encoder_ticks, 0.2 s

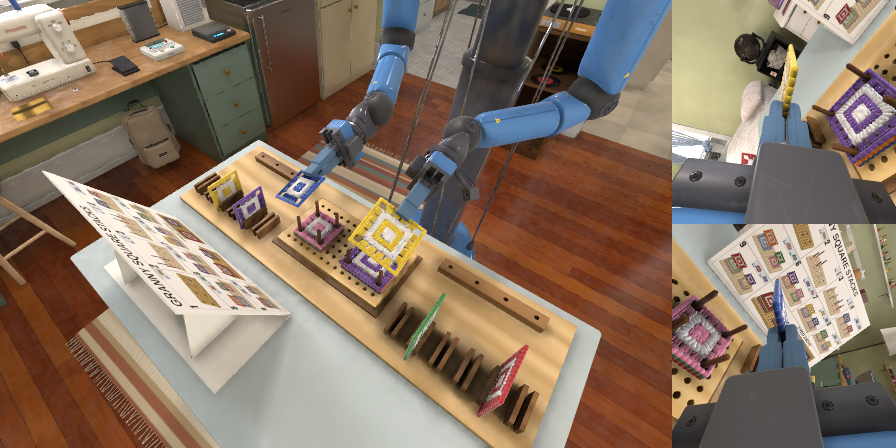R joints -26 -17 109 -61 -30 -6, 527 -102 175, 97 -2 -22, 20 -35 91, 6. L joints -31 -18 111 -64 -36 -4, 509 109 182, 97 3 -22, -20 -35 -92, 6. Torso joints 804. Base. Camera 891 278 634, -48 -43 -77, -64 76 -2
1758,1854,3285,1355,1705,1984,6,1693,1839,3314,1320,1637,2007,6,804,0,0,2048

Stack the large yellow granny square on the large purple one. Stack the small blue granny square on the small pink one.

1699,1868,3204,1111,1695,2150,0,1650,1845,3228,1102,1644,2151,0,804,0,0,2048
